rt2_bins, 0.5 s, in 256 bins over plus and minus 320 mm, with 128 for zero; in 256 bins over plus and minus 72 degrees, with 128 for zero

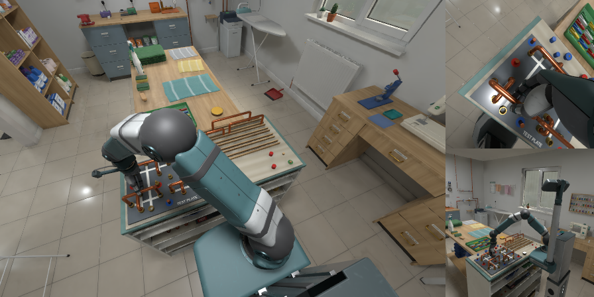R 419 370 124, -61 -1 -80, 80 0 -61, 11, tips 15 34 124, 24 60 126, 6 60 125. Base. Head -21 51. Camera 11 147 792, 58 -22 -78, -35 -94 0

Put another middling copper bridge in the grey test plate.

0 128 128 126 128 128 129 255 128 128 128 128 128 128 128 128 128 128 128 128 128 128
